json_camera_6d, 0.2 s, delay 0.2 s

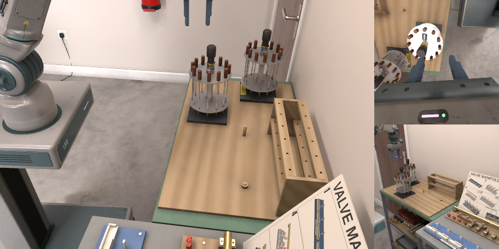R 31 -308 939, 0 79 61, -100 4 -5, 50. Camera 691, 0 -79 -61
{"arm": {"position": [0.031, -0.308, 0.939], "rotation": [0.059, 0.613, -0.788, -0.998, 0.036, -0.047], "gripper": 0.050}}

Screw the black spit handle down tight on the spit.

{"done": true}
